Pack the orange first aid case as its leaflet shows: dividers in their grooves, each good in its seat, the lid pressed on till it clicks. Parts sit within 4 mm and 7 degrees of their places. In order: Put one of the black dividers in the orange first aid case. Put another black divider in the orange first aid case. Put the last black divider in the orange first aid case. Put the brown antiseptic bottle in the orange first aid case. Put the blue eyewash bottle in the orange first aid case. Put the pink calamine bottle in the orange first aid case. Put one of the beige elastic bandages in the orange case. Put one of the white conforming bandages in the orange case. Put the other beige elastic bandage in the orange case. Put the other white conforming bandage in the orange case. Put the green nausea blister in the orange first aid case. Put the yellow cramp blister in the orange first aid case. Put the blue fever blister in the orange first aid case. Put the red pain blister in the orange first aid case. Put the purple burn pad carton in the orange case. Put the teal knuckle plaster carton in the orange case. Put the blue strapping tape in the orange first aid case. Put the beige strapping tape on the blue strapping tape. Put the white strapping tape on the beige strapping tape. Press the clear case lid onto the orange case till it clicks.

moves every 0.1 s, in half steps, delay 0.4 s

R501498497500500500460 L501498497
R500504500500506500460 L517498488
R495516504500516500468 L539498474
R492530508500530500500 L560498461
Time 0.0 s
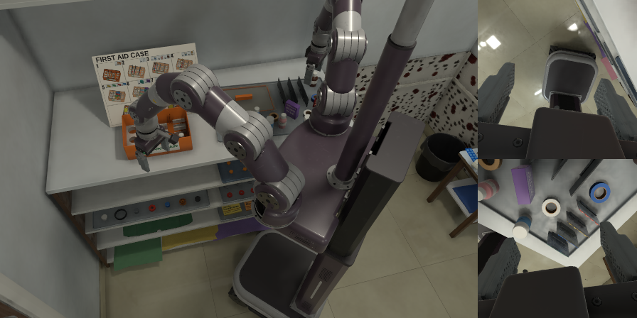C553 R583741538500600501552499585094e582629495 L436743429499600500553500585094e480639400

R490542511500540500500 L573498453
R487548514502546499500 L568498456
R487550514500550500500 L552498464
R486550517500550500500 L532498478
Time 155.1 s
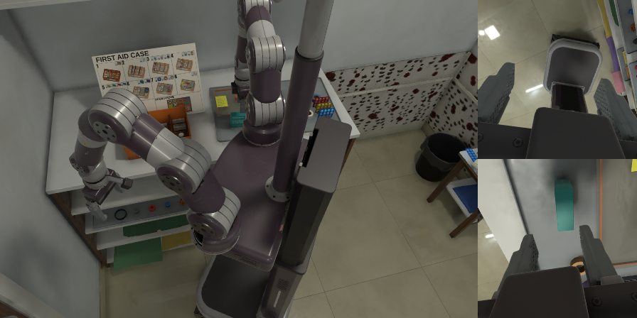C553 R513761513498600501481499598050e516639487 L408743384500600500537500593094e445629368

R626508520
R626510520
R626510520
R623508519
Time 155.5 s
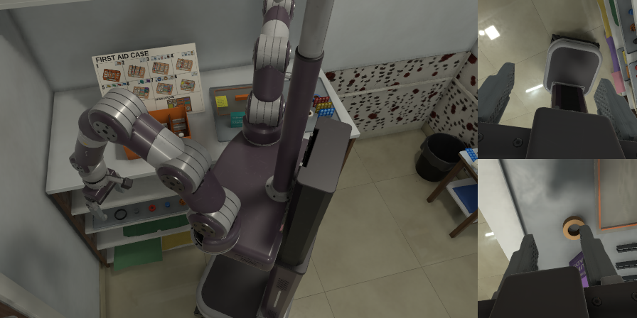C553 R540762518498600501482499598050e534641490 L408743384500600500537500593094e445629368

R626508520501502497500
R627508522
R624510521
R619510518
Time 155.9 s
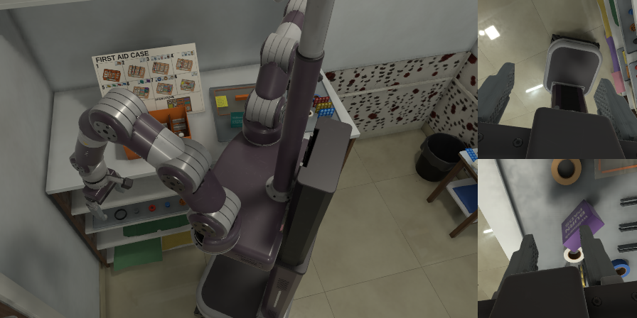C553 R567764523499600501482499598050e550646491 L408743384500600500537500593094e445629368

R605508516
R579504512
R551502508
R526502504
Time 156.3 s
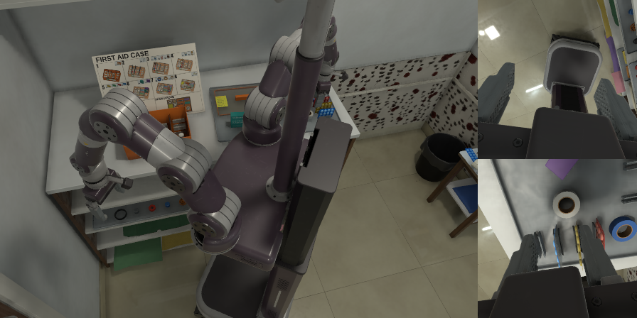C553 R593766528499600500483499599050e565655491 L408743384499600500537500593094e445629368

hold
R501498497
hold
hold
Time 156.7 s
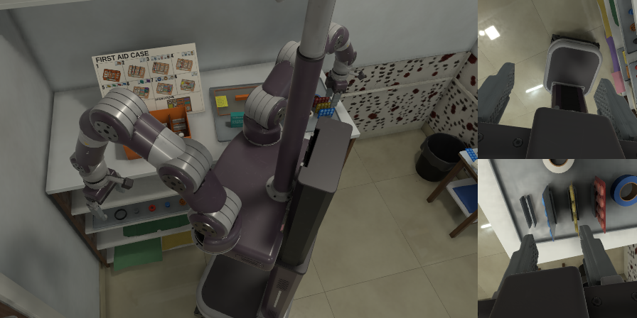C553 R608767530499600500483499599050e574664491 L408743384499600500537500593094e445629368

hold
R488510514500500500478
R480524528
R478536529499500498500
R482540525
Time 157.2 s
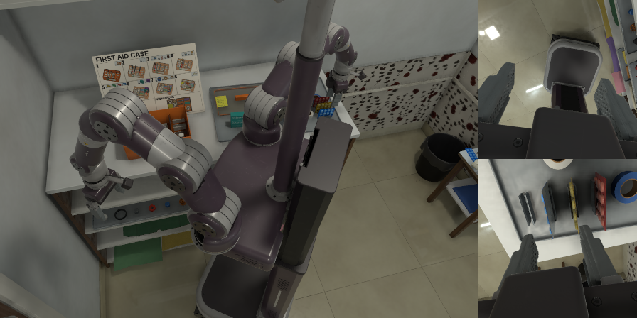C553 R609767530500600501483499599050e574664491 L408743384499600500537500593094e445629368

R488538514
R496532502
R499524498
R499516498
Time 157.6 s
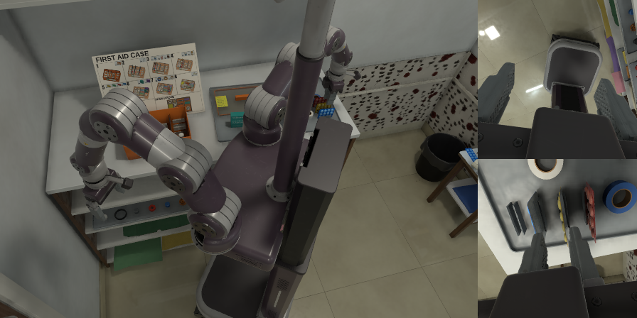C553 R606772535500600500483500599028e573669494 L408743384499600500537500593094e445629368

R499508498
hold
hold
R499496498500498500472
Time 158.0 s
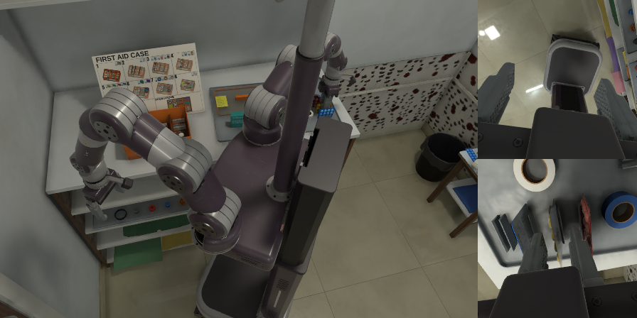C553 R604779537500600500483500599028e572676496 L408743384499600500537500593094e445629368

hold
R500498500500500500500
hold
hold
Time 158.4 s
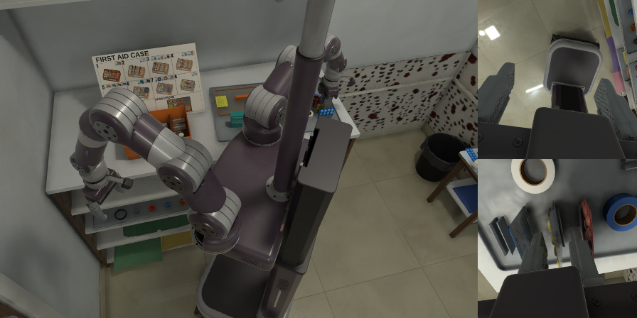C553 R604781537500600500483500599028e573677497 L408743384499600500537500593094e445629368

hold
hold
hold
hold
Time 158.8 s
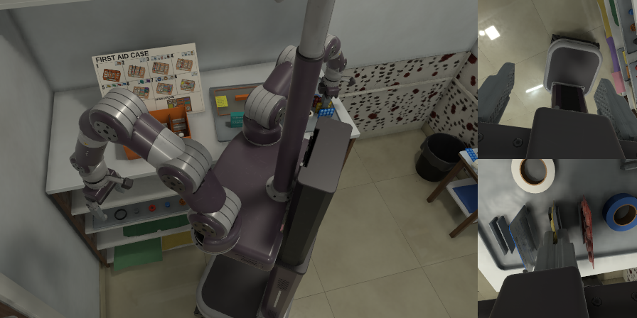C553 R604781537500600500483500599003e573677497 L408743384499600500537500593094e445629368

R498500496
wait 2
R499476498
R499452498
R500430500
R499422498
R499416498
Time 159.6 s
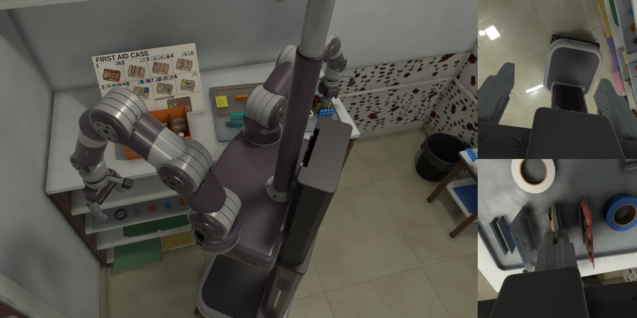C553 R604781537500600500483500599003e573677497 L408743384499600500537500593094e445629368

R495420498
R469432489
R439448479
R406470469
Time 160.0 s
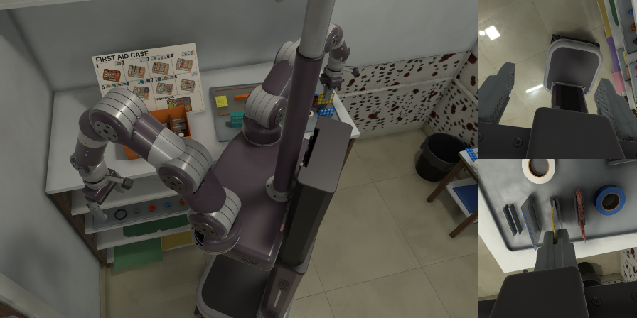C553 R604768537501600501483500599003e571666495 L408743384499600500537500593094e445629368

R383488461
R371496458499498503500
R373498457499498503500
R373498457
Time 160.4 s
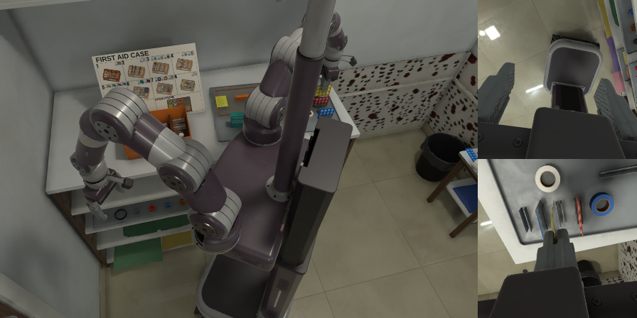C553 R595753534501600501483499599003e565653491 L408743384499600500537500593094e445629368

R372498455
R372498455499498503500
R373500457
R375500458
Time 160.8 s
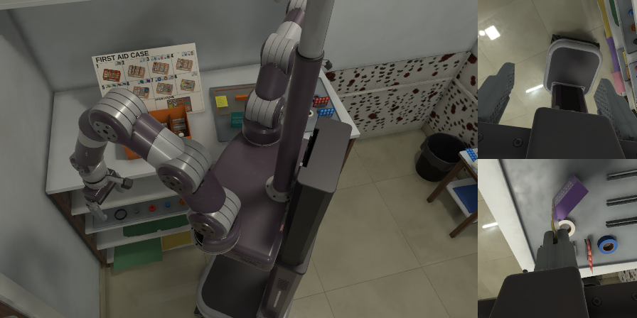C553 R568753525501600501482499598003e552642488 L408743384499600500537500593094e445629368

R373498457
R374498456499498503500
R375500458
R375500458
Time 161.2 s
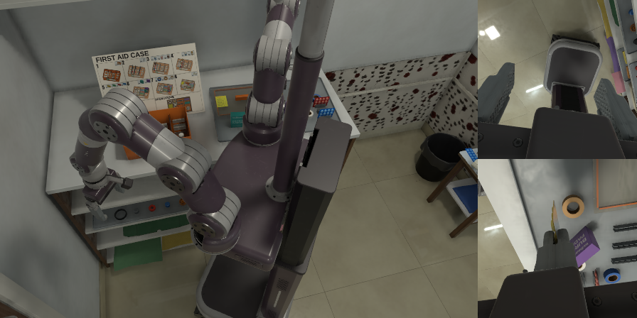C553 R544753518501600501481499598003e536635485 L408743384499600500537500593094e445629368

R375500458
R374500456501498502500
R373502457
R371502458
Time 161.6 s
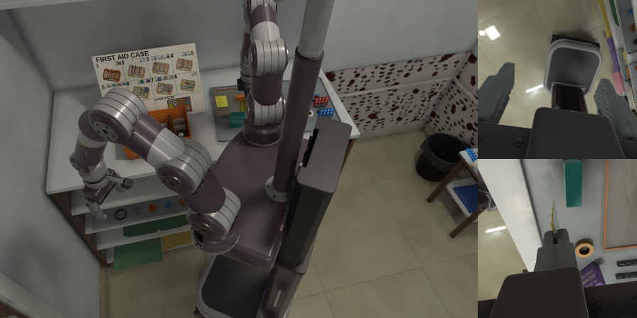C553 R517753509501600501480500598003e520633481 L408743384499600500537500593094e445629368

R371504458
R373506459
R375506458
R373506459500498504500
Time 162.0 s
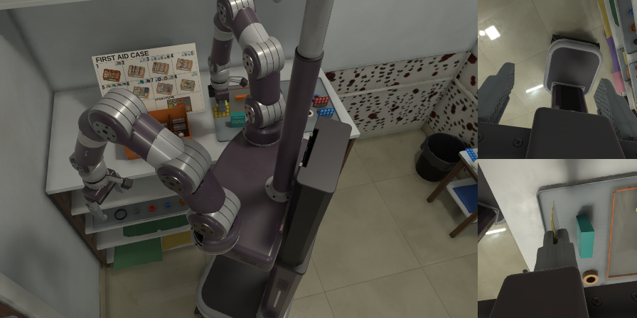C553 R490754500502600502480499598003e503633475 L408743384499600500537500593094e445629368

R373506459
R379506461499498503500
R389506465
R416504473
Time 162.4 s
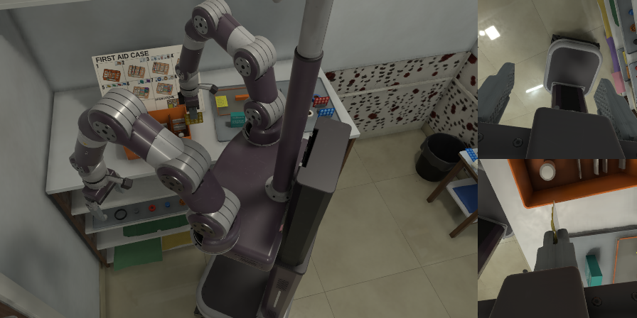C553 R459755490501600501479499598003e487637469 L408743384499600500537500593094e446629368

R444502481
R474500490
hold
hold
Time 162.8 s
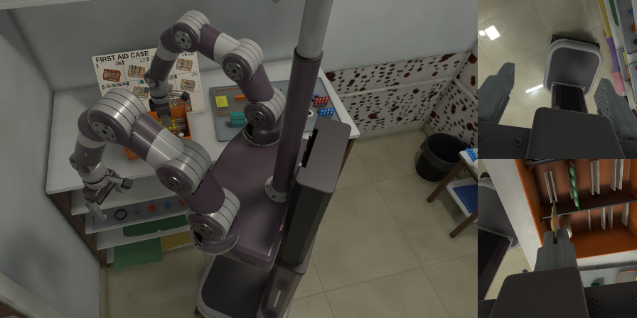C553 R434757482501600501478499598003e473644464 L408743384499600500537500593094e446629368

hold
hold
hold
hold
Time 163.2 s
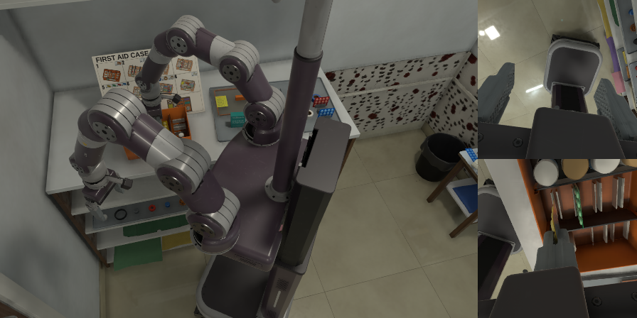C553 R429757480500600501478499598003e469646462 L408743384499600500537500593094e446629368

R503498501
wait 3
R504508498
R506518498498498501500
R504532498
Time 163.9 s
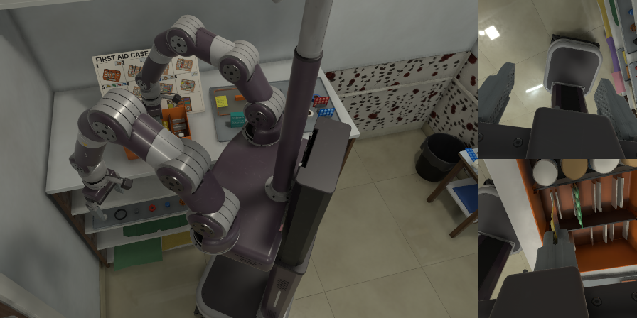C553 R429757481500600501478499598003e469646462 L408743384500600500537500593094e446629368

R502544499
R502550499
R501548497
R501538497
